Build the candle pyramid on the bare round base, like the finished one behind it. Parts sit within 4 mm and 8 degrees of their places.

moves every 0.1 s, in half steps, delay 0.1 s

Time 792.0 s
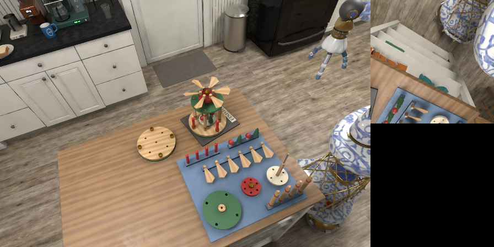C552 R640678460500600501540500408142t500418647i571541647m429541647e716627435

hold
R495498489500502500500t500506500i495497500m505497500
R486498473500506500500t500512500i490494500m510494500
R475500449500512500500t500511500i490494500m510494500
R462506428500520500500t500509499i491495499m509495499
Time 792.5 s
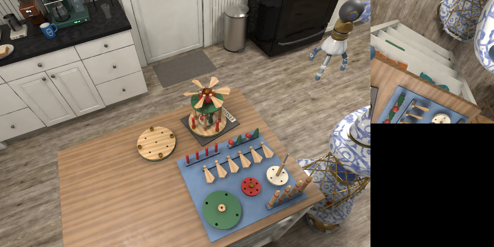C552 R638677456500600501537501407131t500427647i563536647m437536647e716627434

R453512409500528500500t500506500i491495500m509495500
R451516402498532501500t500505500i490495500m510495500
R451518402498534501500t500506500i490494500m510494500
R452518406498536501500t500507500i490494500m510494500
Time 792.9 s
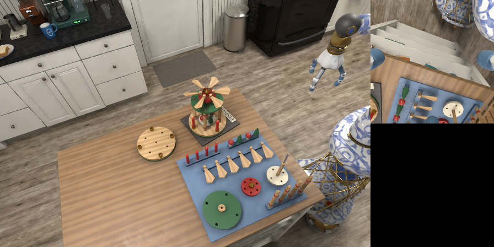C552 R627681435501600501514501401105t500436647i551530647m449529647e707624426

R453518408498536501500t500508500i490494500m510494500
R453518409498536501500t500508500i490494500m510494500
R456518411498536501500t500508500i490494500m510494500
R456518411499536502500t500508500i490494500m510494500
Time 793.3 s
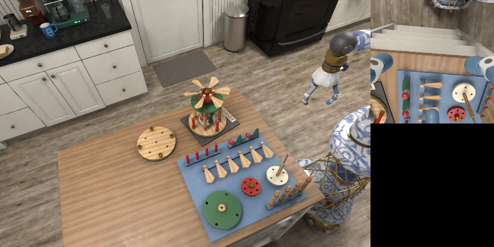C552 R618684418501600501490501400084t500445647i541523647m459523647e700623421

R454518411499536502500t500509500i489494500m511494500
R453518409498536501500t500510500i489494500m511494500
R452522406498534501500t500512500i490494500m510494500
R451524402498534501500t500512500i495497500m505497500
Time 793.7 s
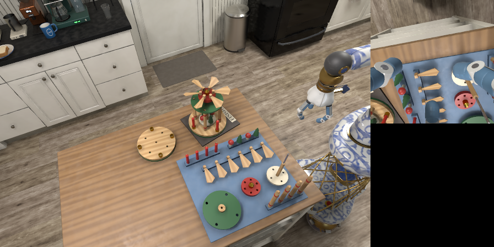C552 R608688399501600501464501407057t500456647i528516647m472516647e690623412

R451526404499532502500t500512500i496498500m504498500
R453526408499528502500t500506500
R462526428498520501500t500503499i493496498m507496498
R474524453498514501500t500503500i499499500m501500500
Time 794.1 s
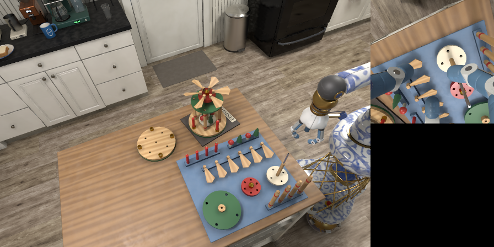C552 R598694379501600501445501417042t500468647i523514647m477514647e677626401

R486516475i499499499m501499499
Rt500505499i496498498m504498498
Rt500503500i502501500m498501500
hold
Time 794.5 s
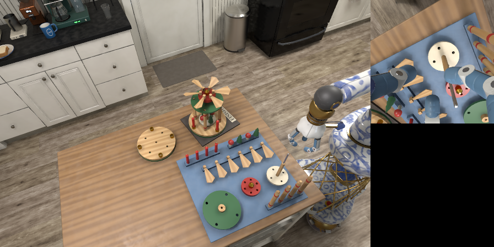C552 R595697374500600500441500419033t500473646i519511645m481511645e673628396

hold
Ri502501501m498501501
R500498500
R500488500e501488496
R500472500e501472496
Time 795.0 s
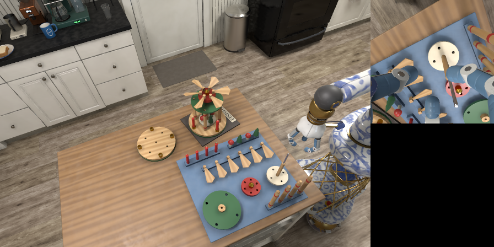C552 R595697374500600500441500419038t500473647i523513647m477514647e673628396

R500458500e502460499
R498452501e501458502
R500456500e500458500
R500468500e502460499
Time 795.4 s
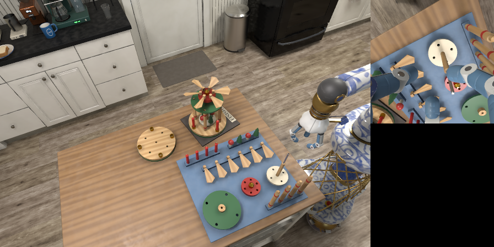C552 R595689374500600500441500419038t500473647i523513647m477514647e673620396

R500484500e500476500
Re500494500
hold
hold
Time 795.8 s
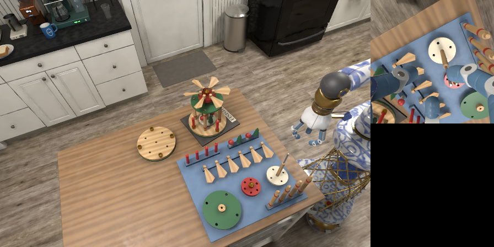C552 R595685374500600500441500419038t500473647i523513647m477514647e673615396

hold
R488504493
R475516484
R461546474
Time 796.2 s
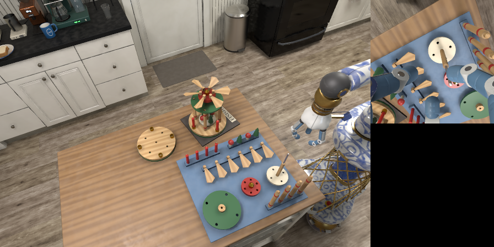C552 R594685373500600500441500419038t500473647i523513647m477514647e672616395

R456576471
R464596477501502502500
R480598487
R493578496
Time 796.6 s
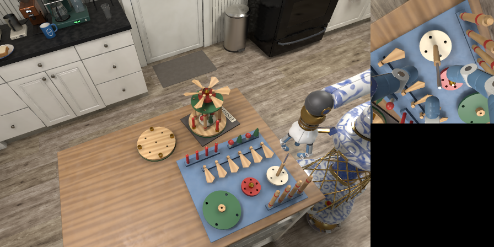C552 R586699368500600501441501419038t500473647i523513647m477514647e663621389

R498552499
R500526500
R502508501
hold
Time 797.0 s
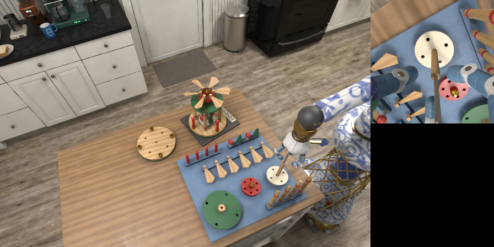C552 R585712368500600501441500420038t500473647i523513647m477514647e660623386

hold
R502514493502500501500t500503500i497499500m503498500
R505530488505498503500t500505500i496497500m504497500
R504538491t500505500i495497500m505497500
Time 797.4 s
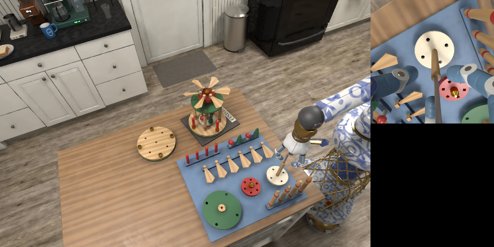C552 R585713367499600501441500420037t500474647i523513647m477513647e660623386

R501534498t500505500i495497500m505497500
R501520502t500505500i495497500m505497500
Rt500505500i495497500m505497500
R500500500t500505500i495497500m505497500
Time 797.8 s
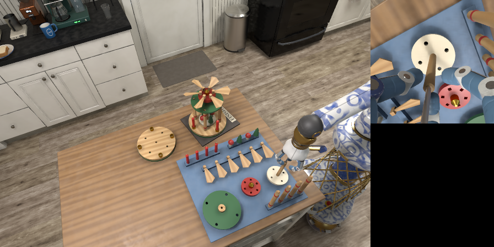C552 R586720366499600503441501419024t500480647i517510647m483510647e659625384

Rt500505500i495497500m505497500
Rt500505500i495497500m505497500
Rt500499500i495497500m501500500
Rt500499500i495497500
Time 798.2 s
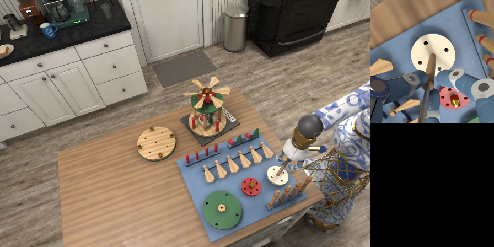C552 R586720366498600503441501419013t500485647i512507647m487508648e659625384

Ri495497499
Ri495497500m500499499
Rt500504498i496498497m506496497
Rt500508496i493496495m510493494
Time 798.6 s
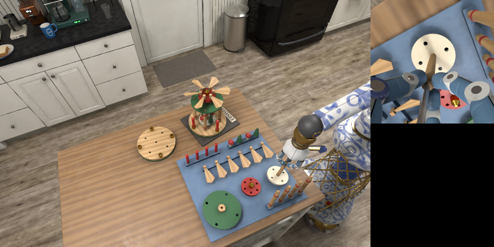C552 R586720366498600503441501419011t500484647i506504647m487508647e659625384

Rm510494495
Rt500508497m508494496
Rt500505498i496498498m506495497
Ri495498497m507495496
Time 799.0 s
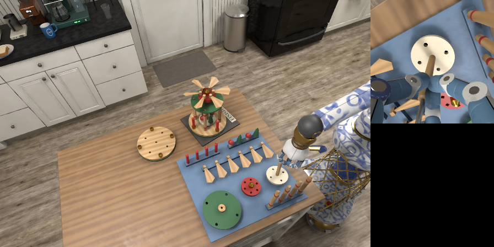C552 R586720366498600503441501419000t500489645i503501644m492505645e659625384

Rt500499502i502502503m499500502
Rt500502502i500501503m502499502
Rt500503501i500501502m502498501
Rt500506500m505497500
